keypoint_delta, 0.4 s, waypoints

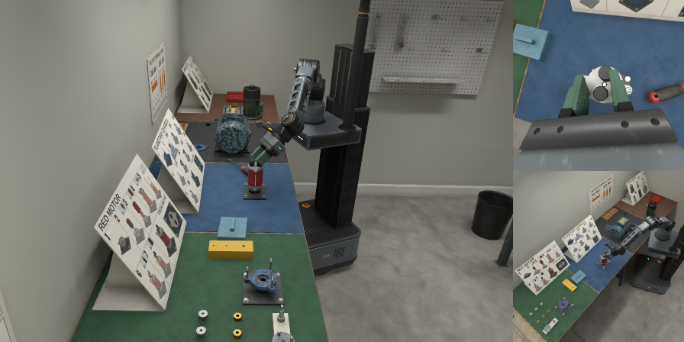R 32 685 1472, -68 67 -29, -39 0 92, 32. Base. Camera 840, 2 45 89, 100 -4 0

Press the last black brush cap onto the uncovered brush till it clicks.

R506490502512501476490500528 B500500500
